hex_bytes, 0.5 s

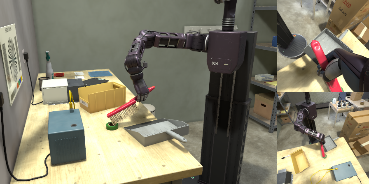R 18 421 1211, -13 87 48, 57 46 -68, 0, tips 14 27 103, 20 39 103, 4 38 102, -10 44 101, -23 48 91. Camera 556, 0 30 95, 100 0 0

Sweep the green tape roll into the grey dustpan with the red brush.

BA87E18CB87F79D6FCFFF8008008007F97E37F07FB85484080880A7FE8068157FD
